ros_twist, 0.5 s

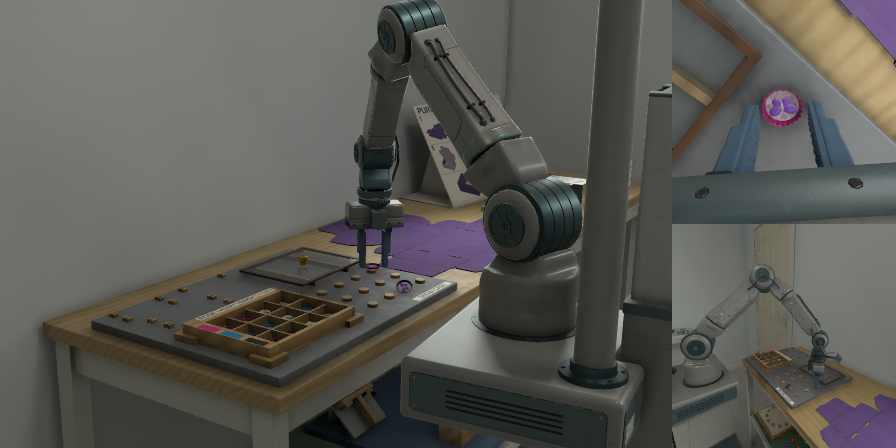R 474 -308 842, 0 0 -100, -76 -65 0, 36. Base. Camera -314 1274 1374, 47 -85 -25, -87 -48 0

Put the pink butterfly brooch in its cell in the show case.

twist: {linear: {x: 0.000, y: -0.001, z: -0.004}, angular: {x: 0.00, y: 0.00, z: 0.00}}
gripper: {position: 0.033}
cmd_vel: {linear: {x: 0.000, y: 0.000}, angular: {z: 0.000}}
